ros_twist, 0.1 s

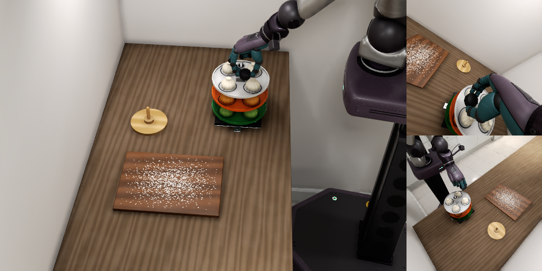R 444 123 230, 0 1 -100, 100 -2 0, 28, tips 15 25 124, 23 68 125, 6 67 126, -10 42 56, -22 42 51. Base. Camera 235 1464 1309, 17 -69 -71, -97 -24 0

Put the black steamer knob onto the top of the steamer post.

twist: {linear: {x: 0.058, y: -0.178, z: 0.002}, angular: {x: 0.02, y: 0.00, z: -0.51}}
gripper: {position: 0.013}
thumb: {thumb_x: 0.000, thumb_y: 0.000, thumb_z: 0.000}
index: {index_x: 0.000, index_y: 0.000, index_z: 0.000}
middle: {middle_x: 0.000, middle_y: 0.000, middle_z: 0.000}
ring: {ring_x: 0.000, ring_y: 0.000, ring_z: 0.000}
little: {little_x: 0.000, little_y: 0.000, little_z: 0.000}
cmd_vel: {linear: {x: 0.000, y: 0.000}, angular: {z: 0.00}}
